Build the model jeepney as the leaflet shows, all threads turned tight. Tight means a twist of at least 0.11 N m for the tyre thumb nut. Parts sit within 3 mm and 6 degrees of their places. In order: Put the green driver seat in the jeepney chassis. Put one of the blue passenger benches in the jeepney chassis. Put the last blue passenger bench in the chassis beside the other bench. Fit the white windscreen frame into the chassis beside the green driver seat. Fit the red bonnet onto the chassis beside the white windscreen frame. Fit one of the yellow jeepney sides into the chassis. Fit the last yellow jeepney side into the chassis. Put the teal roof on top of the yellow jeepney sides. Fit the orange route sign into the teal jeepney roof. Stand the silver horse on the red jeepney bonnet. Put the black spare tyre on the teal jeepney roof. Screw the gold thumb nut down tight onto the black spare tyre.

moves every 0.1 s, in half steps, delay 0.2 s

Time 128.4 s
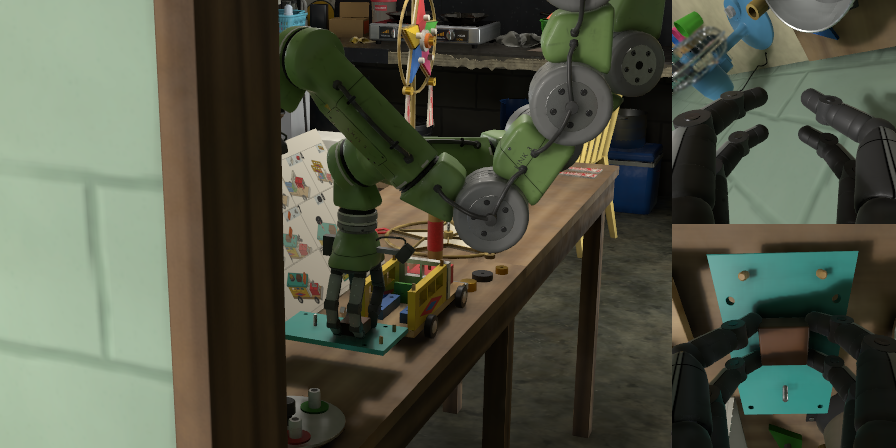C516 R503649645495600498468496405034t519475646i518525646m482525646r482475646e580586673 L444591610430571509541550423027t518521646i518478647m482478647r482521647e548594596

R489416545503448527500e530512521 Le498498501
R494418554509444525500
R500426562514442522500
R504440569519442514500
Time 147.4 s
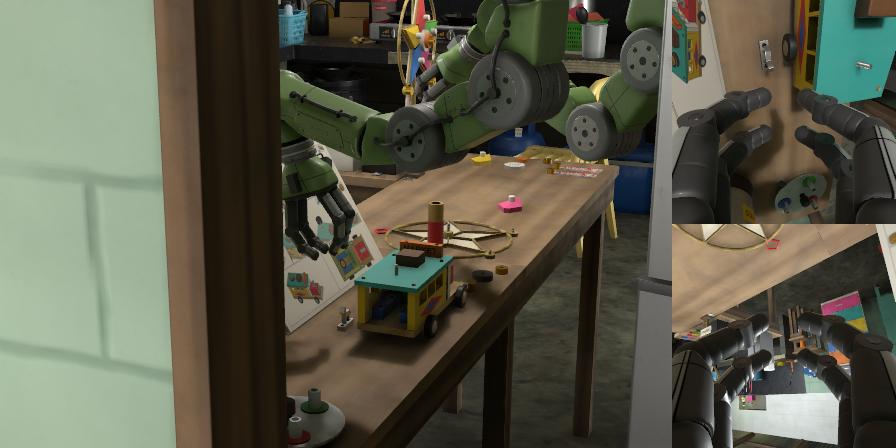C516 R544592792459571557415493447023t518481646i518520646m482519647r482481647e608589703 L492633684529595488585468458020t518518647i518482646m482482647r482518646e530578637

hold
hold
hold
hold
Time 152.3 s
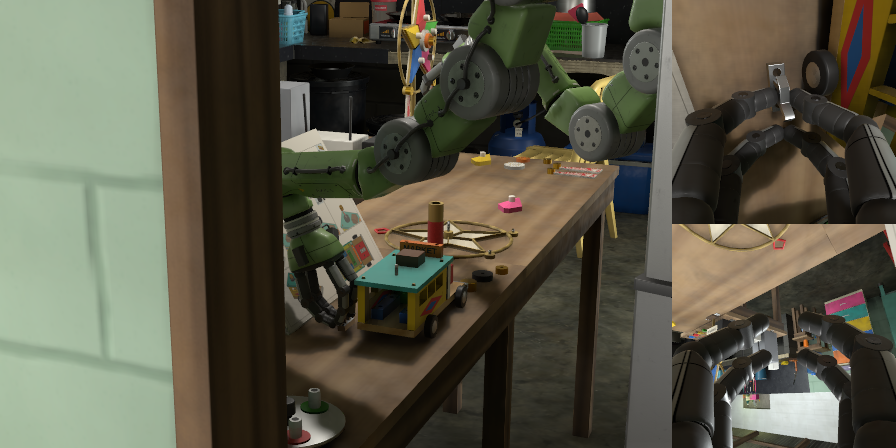C516 R546591792459571558415493448023t518481646i518520646m482519647r482481647e609590704 L496663684537591483582459459004t518508647i518488646m482494646r482506646e526584642

L501498499t500485493
L499492499
L494482500
L490472505i500523489
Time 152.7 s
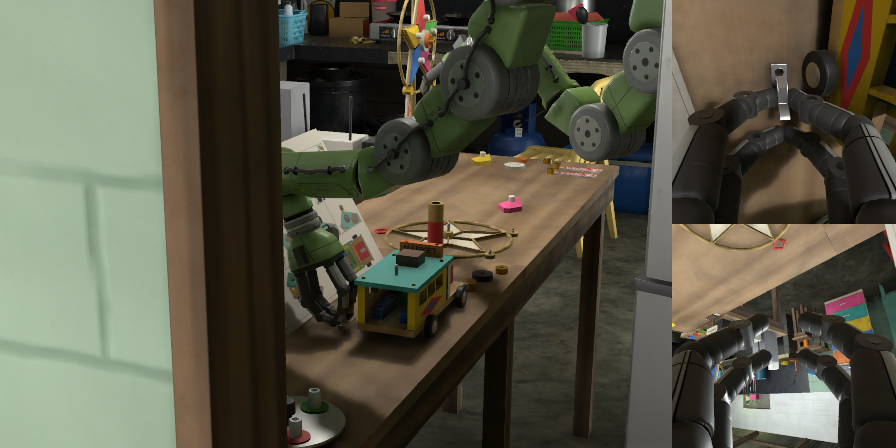C516 R546591792459571558415493448023t518481646i518520646m482519647r482481647e609590704 L496663684537591483582459459002t518507646i518489646m482495646r482505645e526584643

L486464506
L488464505
L490472502
L494484500
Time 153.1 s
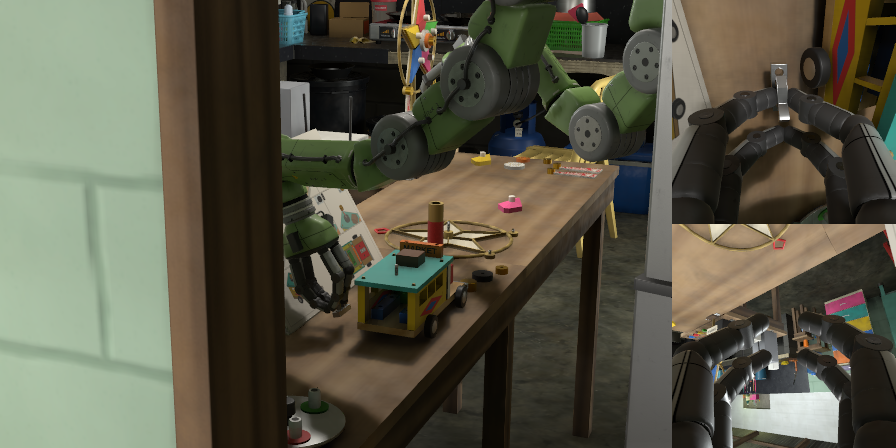C516 R546591792459571558415493448023t518481646i518520646m482519647r482481647e609590704 L494657685537591483582459459002t518507646i518488646m482495646r482505645e525582643

hold
hold
L509480505509508502500
L515460513519518506500
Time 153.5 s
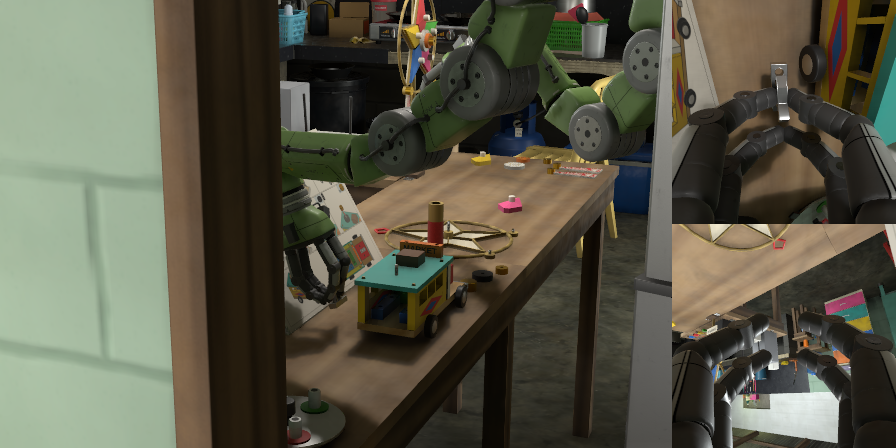C516 R546591792459571558415493448023t518481646i518520646m482519647r482481647e609590704 L492654685537591483582459459002t518507646i518488647m482495646r482505645e524581644

L521446516526526510500
L522436517532532513500
L525426523538538518500
L525420526542542522500
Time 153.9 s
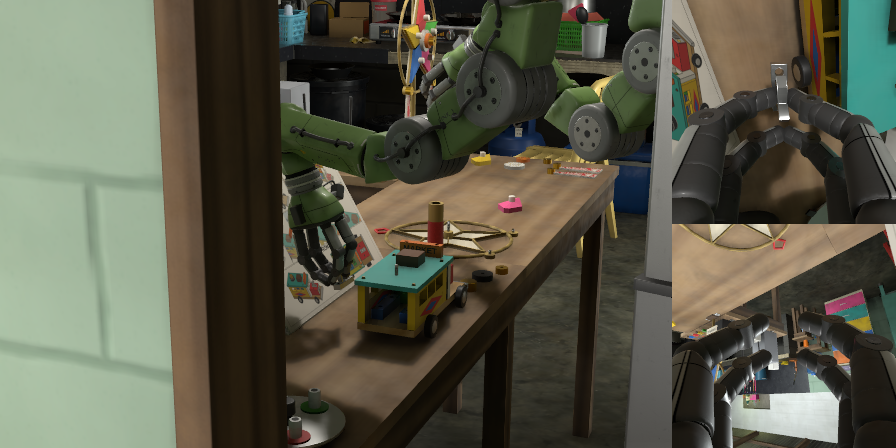C516 R546591792459571558415493448023t518481646i518520646m482519647r482481647e609590704 L495645689529595492576472442002t518507646i518488647m482495646r482505645e530583639

L525420526542544525500
L527422524542544528500
L528426525541544529500
L531432525540546531500
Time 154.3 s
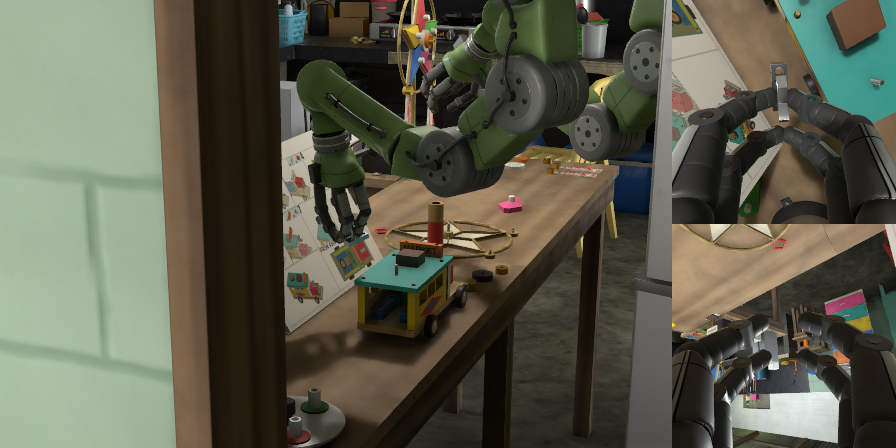C516 R546591792459571558415493448023t518481646i518520646m482519647r482481647e609590704 L501626696511597520551512415002t518507646i518488647m482495646r482505645e543586628

L534438525537548533500
L537446525533548535500
L540456525527548535500
L541464526525550536500
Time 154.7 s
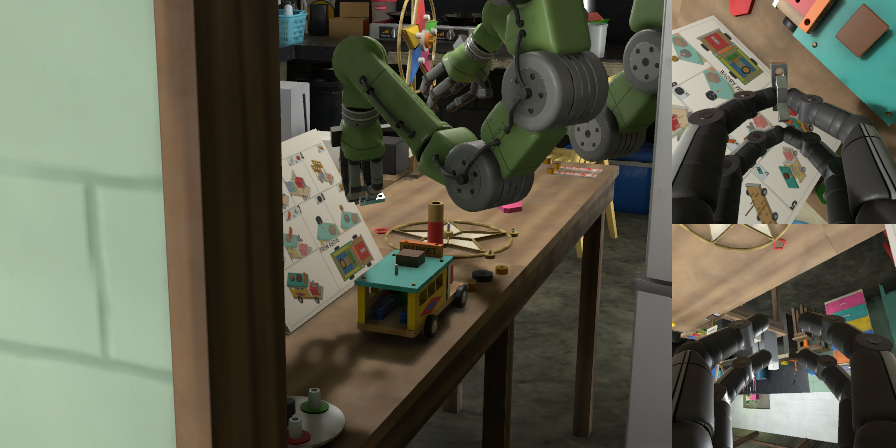C516 R546591792459571558415493448023t518481646i518520646m482519647r482481647e609590704 L508612703498590544512544411002t518507646i518488647m482495646r482505645e551589620

L542476528519552536500e521502476
L545486527513552536500e517498481
L545498527506554535500
L544510526500554535500
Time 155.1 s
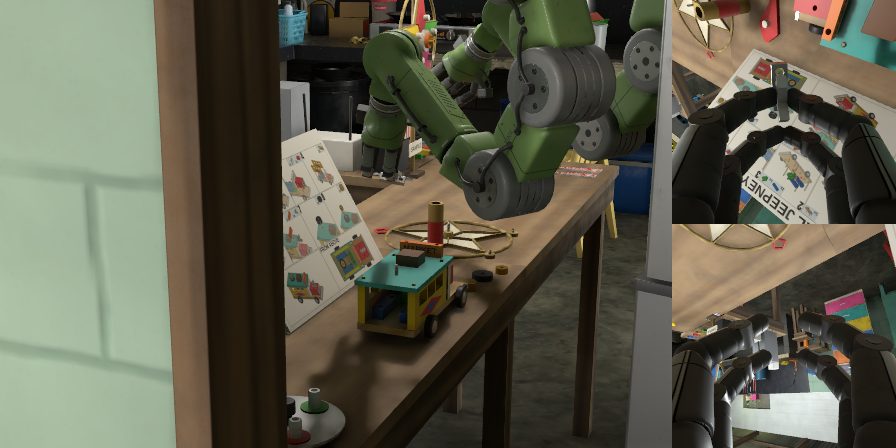C516 R546591792459571558415493448023t518481646i518520646m482519647r482481647e609589704 L516606709495582557470553421002t518507646i518488647m482495646r482505645e555590615

L540520525495554536500
L537530525488554535500
L535536526482552532500
L534540525480552531500
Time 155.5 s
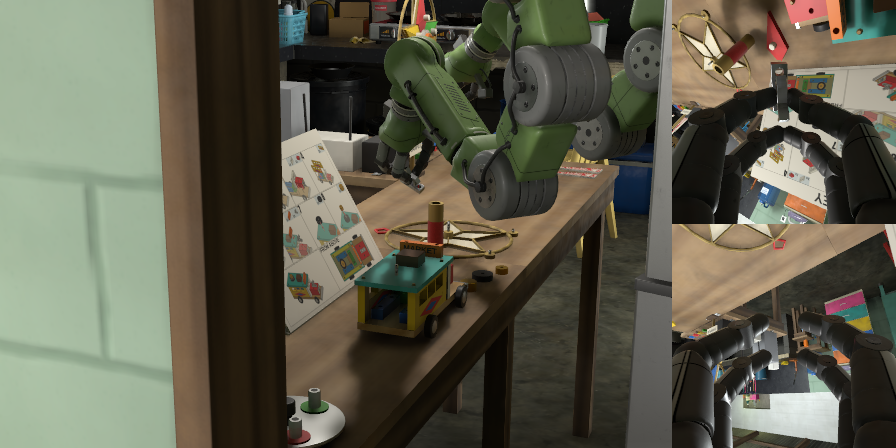C516 R546591792459571558415493448023t518481646i518520646m482519647r482481647e609589704 L525609715496582558428538442002t518507646i518488647m482495646r482505645e557590615

L532546521476552530500
L532552518472552528500
L531554517469554526500
L528556517467554524500
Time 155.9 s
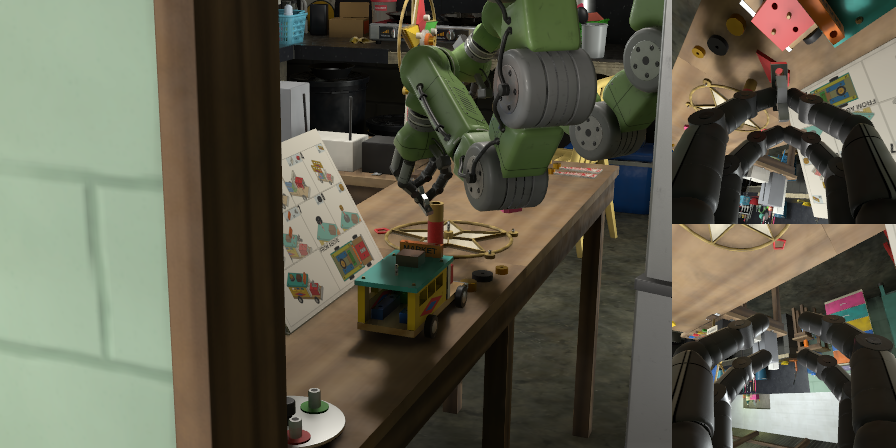C516 R546591792459571558415493448023t518481646i518520646m482519647r482481647e609589704 L533621721496591541403507476002t518507646i518488647m482495646r482505645e555589624

L525556514467550522500
L522554512467548519500
L515548508471544514500
L510542504478538510500t500487494i500524488
